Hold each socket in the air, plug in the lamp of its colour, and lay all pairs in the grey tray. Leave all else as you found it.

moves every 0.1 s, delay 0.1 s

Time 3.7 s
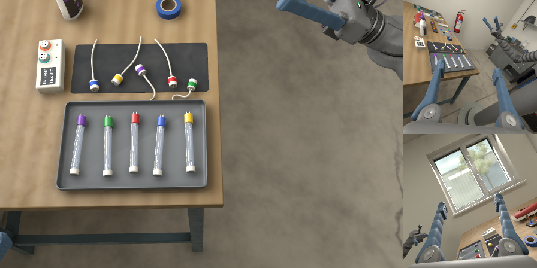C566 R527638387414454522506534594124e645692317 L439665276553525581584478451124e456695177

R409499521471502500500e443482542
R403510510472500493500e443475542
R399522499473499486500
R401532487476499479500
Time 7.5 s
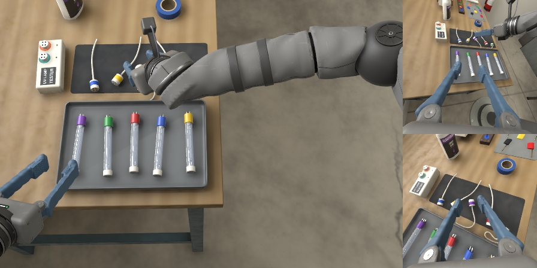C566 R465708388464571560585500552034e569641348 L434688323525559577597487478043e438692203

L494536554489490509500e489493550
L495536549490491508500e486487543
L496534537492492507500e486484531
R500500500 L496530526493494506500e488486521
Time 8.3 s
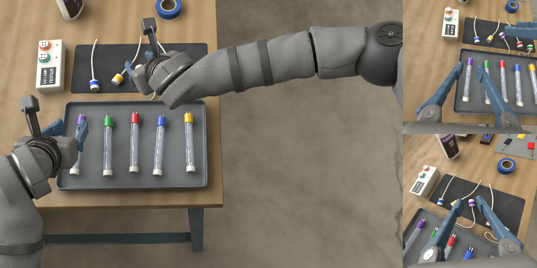C566 R465708388463571560585500552034e570641348 L432708349502575566600500496034e430686226

R499512504 L500513504e498498499
R497523507500501500500 L500524508500499499500e500500501
R496529509 L500530509
R496525508 L501526508
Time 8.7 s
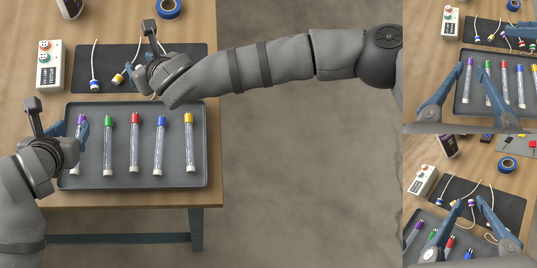C566 R465712389464571560585500552034e569643347 L432711350502575566600500496034e430685226

R497519506 L501520506
R498515504 L501515505
R498510502 L500509503
hold
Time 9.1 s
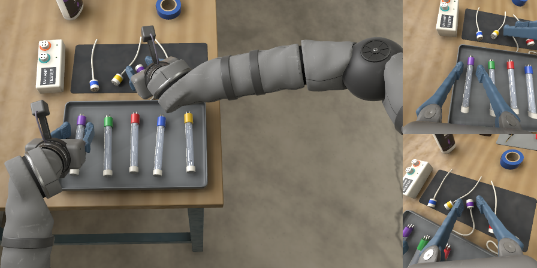C566 R463719391464571560586500551034e566647344 L432719352502575566600499497034e432688227

hold
R500501500501500500490 L500502501500500500466
R500501500501500500490
R500501500500500500490
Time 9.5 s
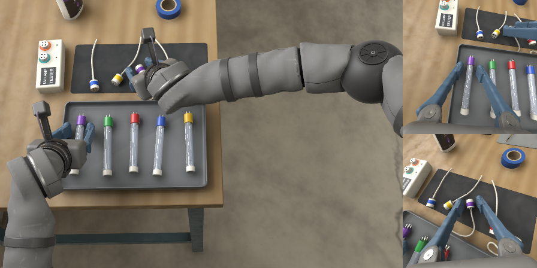C566 R463720391464571561586500552034e566648344 L432720353502575566600500497034e433688227

hold
R500501501500500500476 L501501500
hold
hold
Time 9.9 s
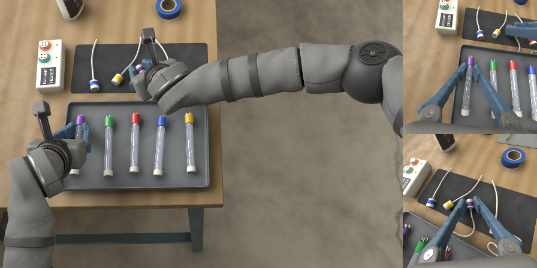C566 R463720391464571561586500552017e566648344 L432720353502575566600500497013e433688228

hold
R500500500
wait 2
R501487496500495499500 L501490499501503501500
R503473490500490498500 L502480498503508502500
R506459479501480496500e530467523 L503470495507515504500
R510456468501473494500 L505468492509522506500
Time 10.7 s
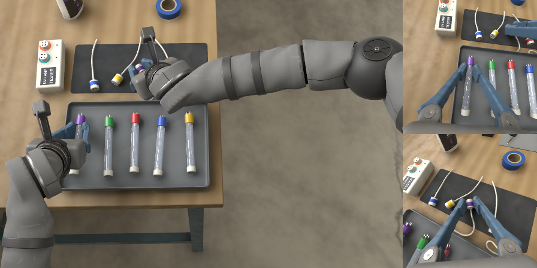C566 R463719391463571560584499554017e568646346 L432719352503575567600500495013e432687227

R513458458502468493500 L508469488511526507500
R515461451502466493500 L510469485512529507500e488486476
R515465446502465492500 L512472482513529507500
R515468443501464492500 L514473479513529506500
